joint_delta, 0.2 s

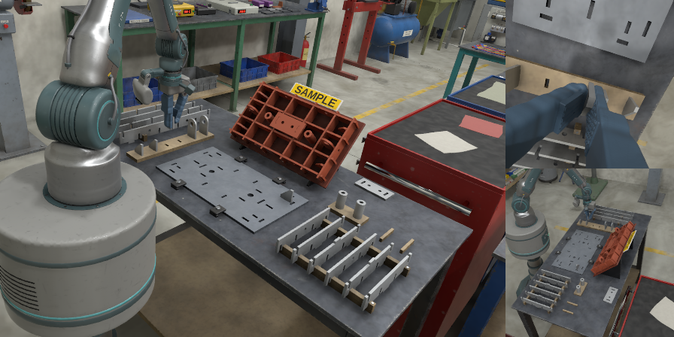R joints -15 30 117 0 33 -60, 495 126 110, 1 0 -100, -97 25 -1, 5. Torso joints 255. Base. Camera -545 -656 692, 80 36 -49, 47 -88 12

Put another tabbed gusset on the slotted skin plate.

R540456573497476463495 B500500500
